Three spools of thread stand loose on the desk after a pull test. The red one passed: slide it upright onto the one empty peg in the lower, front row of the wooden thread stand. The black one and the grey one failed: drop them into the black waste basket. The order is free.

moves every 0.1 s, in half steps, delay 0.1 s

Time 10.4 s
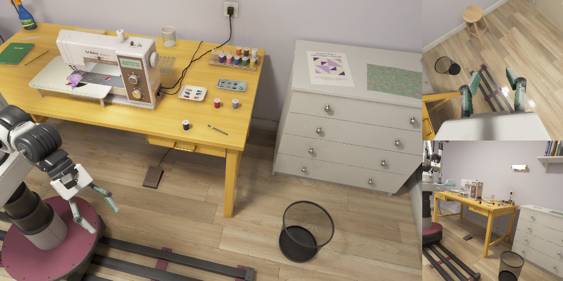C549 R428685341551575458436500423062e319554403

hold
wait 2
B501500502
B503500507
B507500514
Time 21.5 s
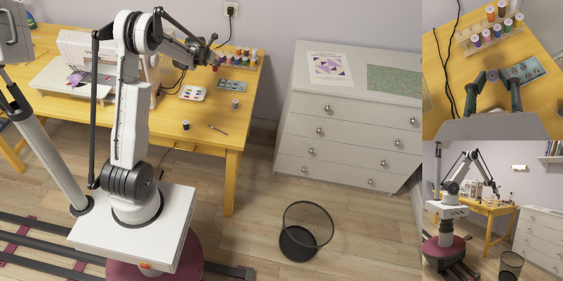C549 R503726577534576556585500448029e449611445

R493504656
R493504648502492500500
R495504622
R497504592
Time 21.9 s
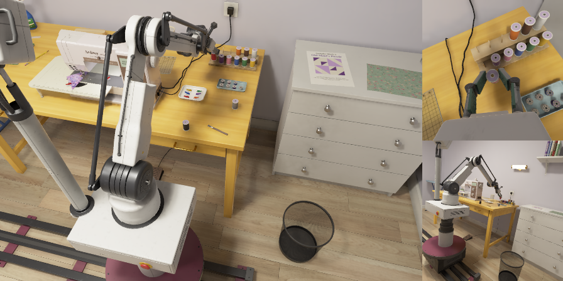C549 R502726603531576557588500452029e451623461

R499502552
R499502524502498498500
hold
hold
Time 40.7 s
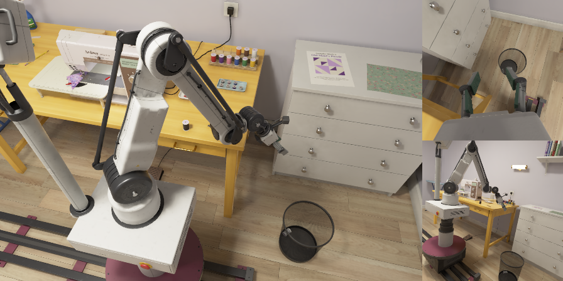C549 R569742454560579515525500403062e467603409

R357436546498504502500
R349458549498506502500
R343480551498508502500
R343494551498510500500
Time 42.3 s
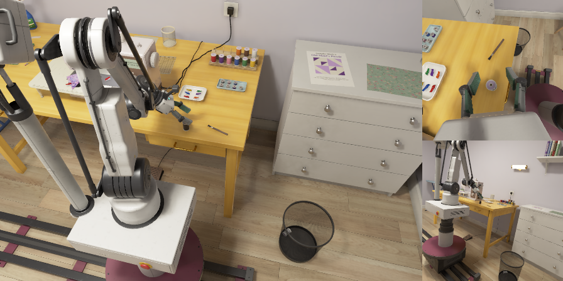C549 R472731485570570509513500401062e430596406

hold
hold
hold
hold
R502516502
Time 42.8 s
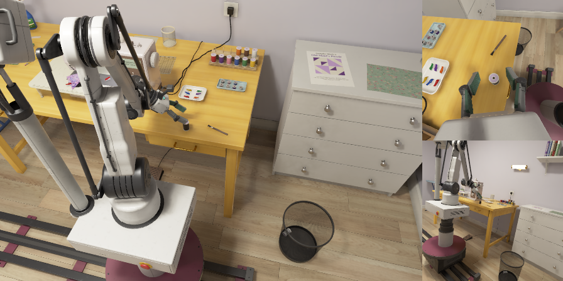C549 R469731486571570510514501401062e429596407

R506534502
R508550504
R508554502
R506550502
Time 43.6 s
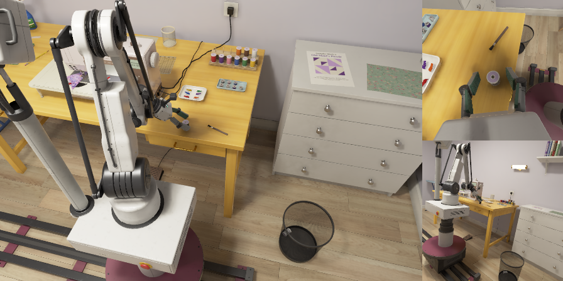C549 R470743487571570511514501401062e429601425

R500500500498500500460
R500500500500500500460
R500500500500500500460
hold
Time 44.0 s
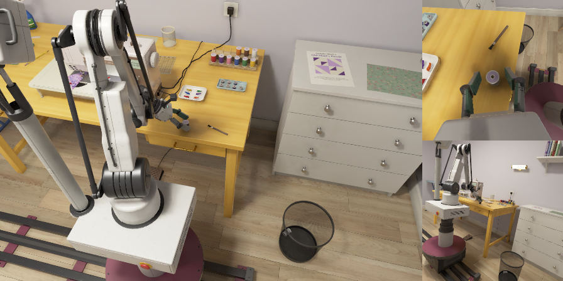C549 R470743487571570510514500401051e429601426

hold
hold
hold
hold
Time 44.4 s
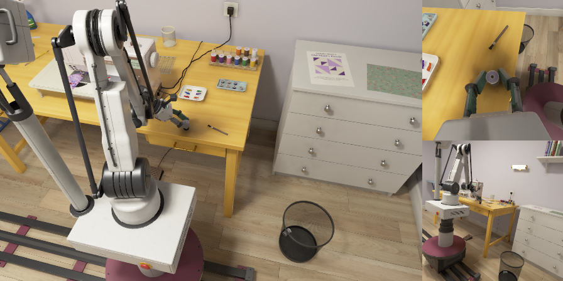C549 R470743487571570510514500401028e429601426

R500470500500500500490
R506436498
R533404488498502502500
R569396478496502506500
R610420464496504508500
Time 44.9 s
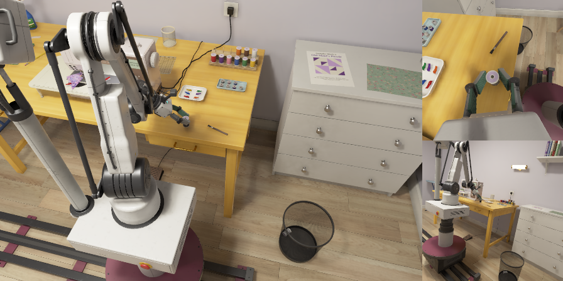C549 R472735487570571509514500401028e430597414

R641450454495504510500
R659480451497502510500
R667494448497502510500
R667498448498500508500
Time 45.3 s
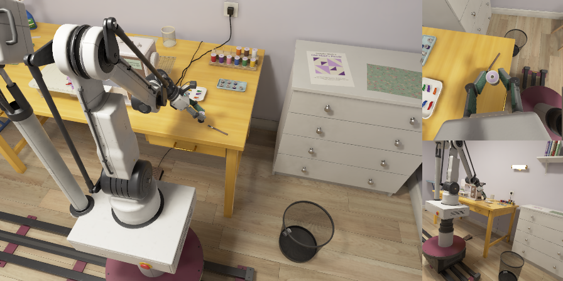C549 R492725481566575506512498401028e431595394

R669500448500500506500
R669500448500498504500
R669502448502496502500
R669506446502494500500
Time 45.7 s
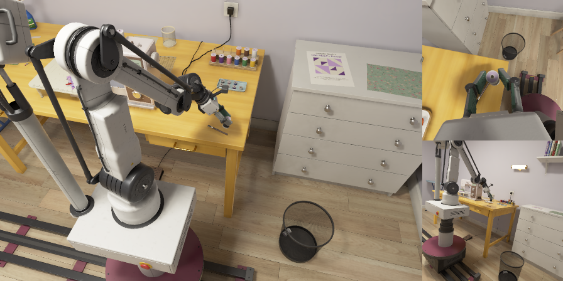C549 R520725472561579505512498401028e434595394

R669512446502494498500
R667526446502494498500
R665538446502494496500
R660554443
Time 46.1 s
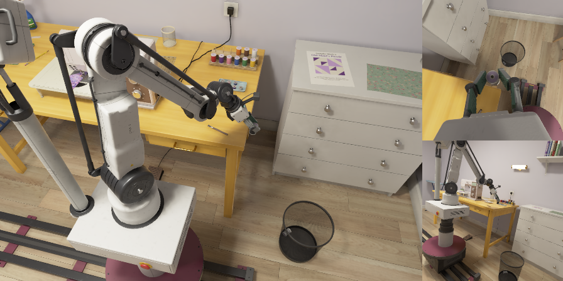C549 R547727464560579509515499401028e443596400

R654568443502498494500
R645586444
R635600444500500494500
R623614445500502496500
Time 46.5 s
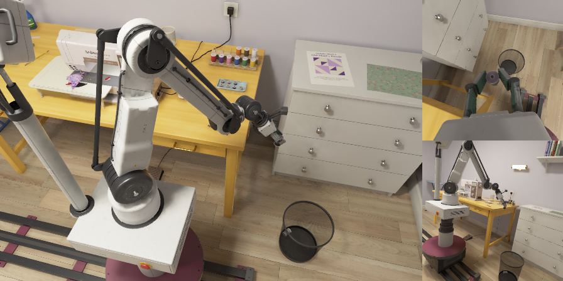C549 R573737455562578511517500402028e464601408

R613624448500504496500
R601634452500506498500
R591642453500508498500
R581646455500510500500
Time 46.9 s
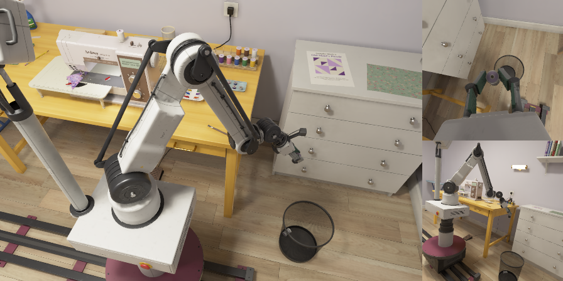C549 R592757446564576511516500401028e490615414

R575650456500510500500
R571652458498510500500
R571654456498510500500
R571654456500510500500
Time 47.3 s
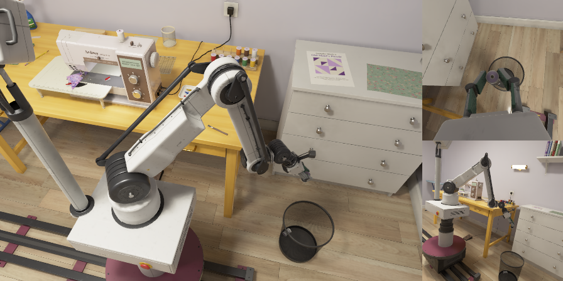C549 R606781439565576507511500401028e513636416

R573652456500510502500
R573652458500508500500
R571652458500508500500
R569650458500508500500
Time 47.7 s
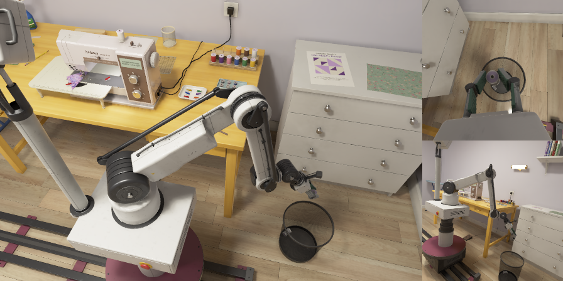C549 R618807431565576504505500400028e528660416

R564642462500508500500
R554618467
R541588476500504500500
R525550485
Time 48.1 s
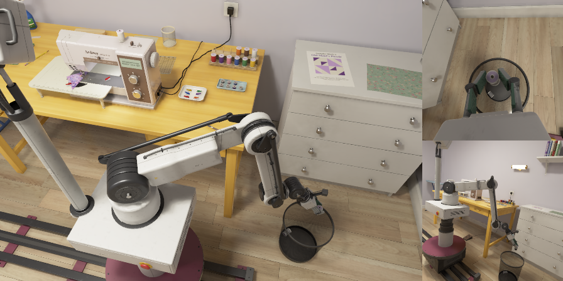C549 R629831425566575501501500400028e537685413

R510524493500502500500
hold
hold
hold
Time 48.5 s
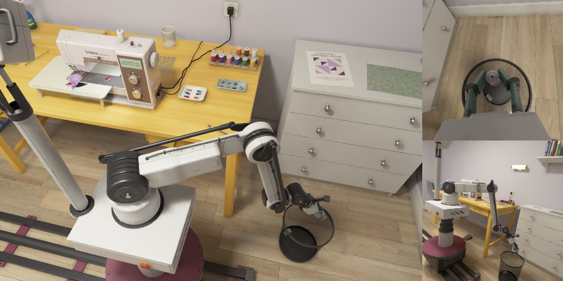C549 R632837423566575500500500400028e539692412

R500496500500500500540
R500488500500500500540
R502466500500500500540
R500442500500500500540
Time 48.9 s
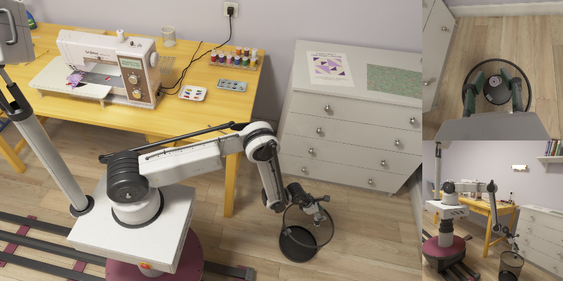C549 R632836423566575500500500400046e539691412

R500408500500500500540
R500382500500500500534
R500364500
R500362500
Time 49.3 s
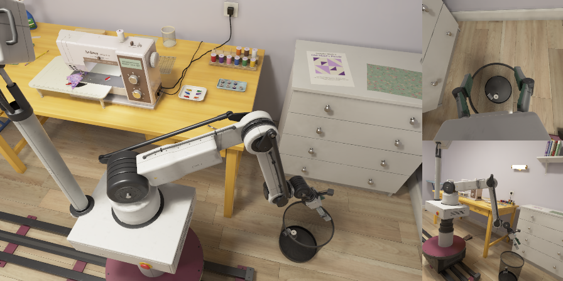C549 R632821423566575500500500400100e536679411

R500380500
R500406500
R500442500
hold
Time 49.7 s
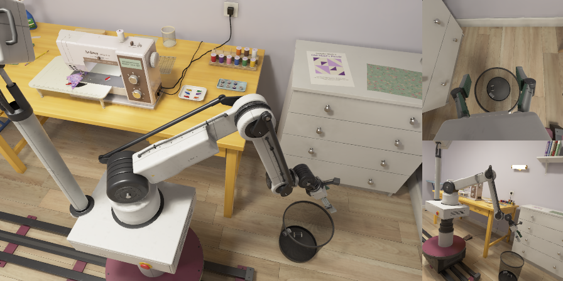C549 R632802423565576500500500400100e530660410

hold
hold
hold
hold
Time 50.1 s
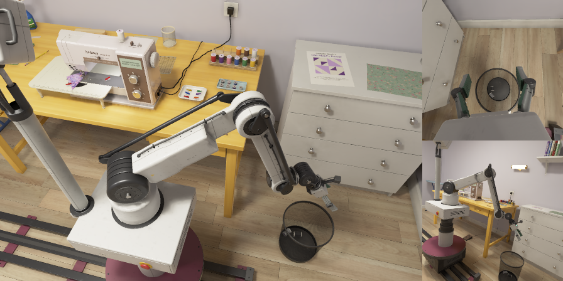C549 R632800423566575500500500400100e529657410

hold
hold
hold
hold
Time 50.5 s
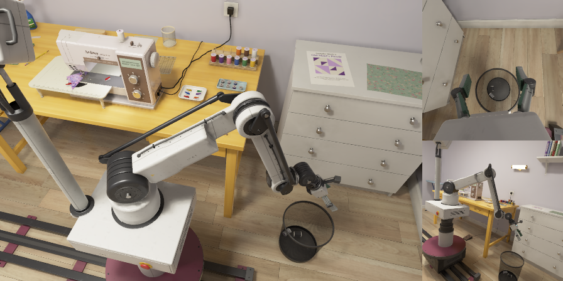C549 R632800423566575500500500400100e529657410

hold
hold
hold
hold
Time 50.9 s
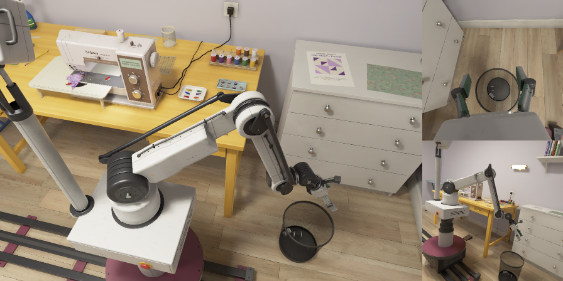C549 R632800423566575500500500400100e529657410

done
